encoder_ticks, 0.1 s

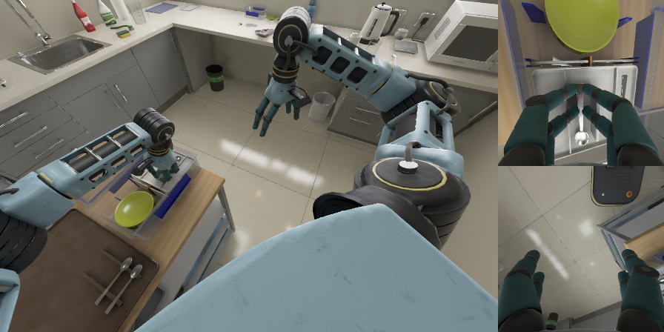R joints 62 75 -45 118 -88 109 130, 399 -332 230, 0 0 -100, 0 100 0, 112, tips 19 -66 131, 19 66 131, -19 66 131, -19 -66 131. L joints 80 9 -91 74 -114 96 97, 525 44 86, 15 28 -95, 84 47 27, 5, tips 19 9 131, 19 -12 131, -19 -9 130, -19 9 130. Torso joints 711. Base. Camera 113 -41 578, 46 -31 -83, -55 -83 0
2749,2901,1538,3391,1046,3285,3532,112,19,-66,131,19,66,131,-19,66,131,-19,-66,131,2954,2145,1012,2890,752,3138,3150,5,19,9,131,19,-12,131,-19,-9,130,-19,9,130,711,0,0,2048

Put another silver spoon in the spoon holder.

2749,2901,1538,3390,1046,3285,3532,112,19,-66,131,19,66,131,-19,66,131,-19,-66,131,2954,2144,1011,2889,752,3138,3149,0,19,8,131,19,-13,131,-19,-10,130,-19,8,130,710,0,0,2048
